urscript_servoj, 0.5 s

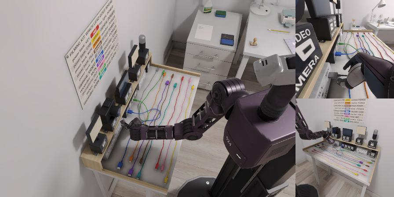R joints 9 9 22 72 -42 -77 144, 374 -473 838, 42 -46 -78, -82 -56 -11, 16, tips 13 19 104, 12 60 105, 6 36 62, -8 34 55, -18 32 49. Torso joints 823. Base. Camera 555 289 2048, -22 -58 -78, -93 36 0
servoj([0.1489, 0.1569, 0.3905, 1.2635, -0.7268, -1.3509, 2.5195])
rq_move(203)
set_thumb([0.013, 0.019, 0.104])
set_index([0.012, 0.060, 0.105])
set_middle([0.006, 0.036, 0.062])
set_ring([-0.008, 0.034, 0.055])
set_little([-0.018, 0.032, 0.049])
set_torso([0.823])
set_base([0.000, 0.000, 0.0000])

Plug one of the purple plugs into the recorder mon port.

servoj([-0.1226, 0.0773, 0.3670, 1.7194, -0.6284, -1.2338, 2.1434])
rq_move(209)
set_thumb([0.012, 0.020, 0.104])
set_index([0.013, 0.059, 0.105])
set_base([0.000, 0.000, -0.0001])
